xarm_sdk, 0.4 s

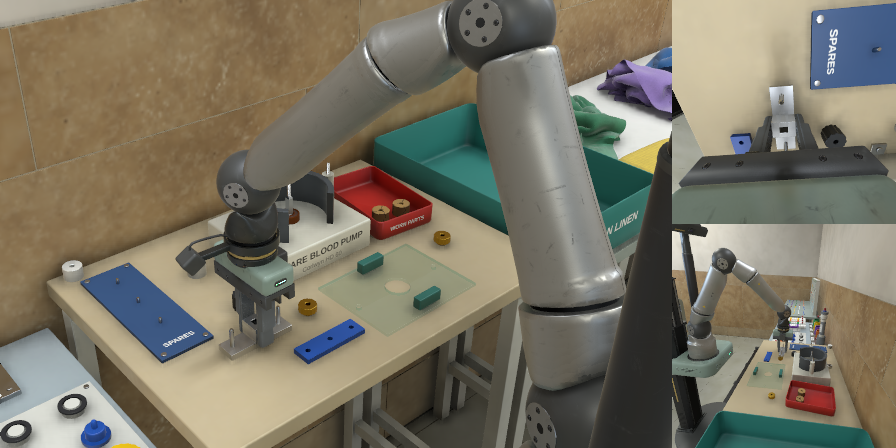R 483 74 17, 0 0 -100, 100 1 0, 30. Camera -239 576 710, 64 -57 -52, -66 -75 1
arm.set_servo_cartesian([482.6, 74.4, 16.8, -179.9, 0.1, 90.7])
arm.set_gripper_position(231)

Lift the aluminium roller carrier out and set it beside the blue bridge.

arm.set_servo_cartesian([482.6, 74.4, 15.8, -179.9, 0.1, 90.7])
arm.set_gripper_position(308)
